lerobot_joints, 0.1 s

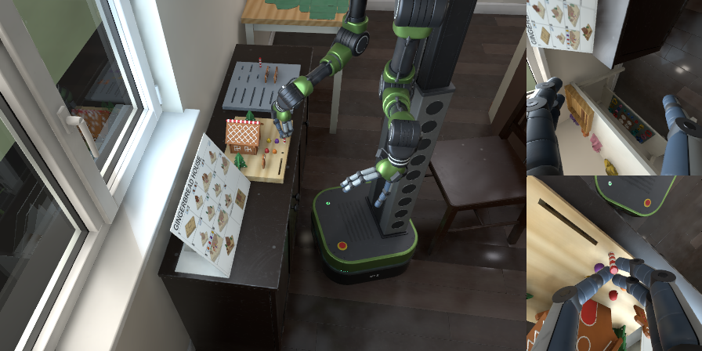R joints -34 -4 88 -35 -88 -80, 396 -72 882, -2 9 -100, -45 89 9, 0, tips 0 -9 145, 12 10 147, -12 4 145. L joints 71 -24 137 0 -105 -71, 250 449 1091, 68 10 -73, -74 8 -67, 126, tips 0 75 145, 12 -74 147, -12 -74 147. Torso joints 819. Base. Camera 631 1220 2161, -7 -65 -76, -98 17 -5
{"right_j1.pos": -33.7, "right_j2.pos": -4.3, "right_j3.pos": 88.4, "right_j4.pos": -34.8, "right_j5.pos": -88.2, "right_j6.pos": -80.0, "right_grip.pos": 0, "right_thumb_x.pos": 0.0, "right_thumb_y.pos": -9.1, "right_thumb_z.pos": 145.4, "right_index_x.pos": 11.5, "right_index_y.pos": 9.8, "right_index_z.pos": 146.9, "right_middle_x.pos": -11.5, "right_middle_y.pos": 3.7, "right_middle_z.pos": 144.8, "left_j1.pos": 70.8, "left_j2.pos": -24.0, "left_j3.pos": 136.9, "left_j4.pos": 0.0, "left_j5.pos": -105.1, "left_j6.pos": -70.8, "left_grip.pos": 100, "left_thumb_x.pos": 0.0, "left_thumb_y.pos": 75.1, "left_thumb_z.pos": 145.5, "left_index_x.pos": 11.5, "left_index_y.pos": -74.1, "left_index_z.pos": 146.5, "left_middle_x.pos": -11.5, "left_middle_y.pos": -74.1, "left_middle_z.pos": 146.5, "t1.pos": 818.9, "forward.pos": 0.0, "left.pos": 0.0, "turn_left.pos": 0.0}

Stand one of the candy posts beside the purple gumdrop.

{"right_j1.pos": -33.7, "right_j2.pos": -4.3, "right_j3.pos": 87.9, "right_j4.pos": -34.8, "right_j5.pos": -87.9, "right_j6.pos": -79.7, "right_grip.pos": 0, "right_thumb_x.pos": 0.0, "right_thumb_y.pos": -4.5, "right_thumb_z.pos": 143.7, "right_index_x.pos": 11.5, "right_index_y.pos": 1.4, "right_index_z.pos": 143.3, "right_middle_x.pos": -11.5, "right_middle_y.pos": 3.4, "right_middle_z.pos": 144.7, "left_j1.pos": 70.8, "left_j2.pos": -24.0, "left_j3.pos": 136.9, "left_j4.pos": 0.0, "left_j5.pos": -105.1, "left_j6.pos": -70.8, "left_grip.pos": 100, "left_thumb_x.pos": 0.0, "left_thumb_y.pos": 75.2, "left_thumb_z.pos": 145.4, "left_index_x.pos": 11.5, "left_index_y.pos": -74.1, "left_index_z.pos": 146.5, "left_middle_x.pos": -11.5, "left_middle_y.pos": -74.1, "left_middle_z.pos": 146.5, "t1.pos": 818.8, "forward.pos": 0.0, "left.pos": 0.0, "turn_left.pos": 0.0}
